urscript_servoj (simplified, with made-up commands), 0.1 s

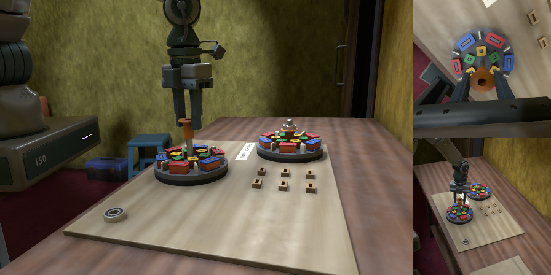R joints 13 23 15 121 -9 37 -41, 477 -5 921, -1 0 -100, 75 -67 -1, 40. Torso joints 517. Camera 579 -613 1042, -10 96 -25, 99 9 -5
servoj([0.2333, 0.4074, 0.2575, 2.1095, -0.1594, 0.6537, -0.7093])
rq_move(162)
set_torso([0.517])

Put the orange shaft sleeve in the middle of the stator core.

servoj([0.2236, 0.4384, 0.2471, 2.1171, -0.1728, 0.6165, -0.6972])
rq_move(254)
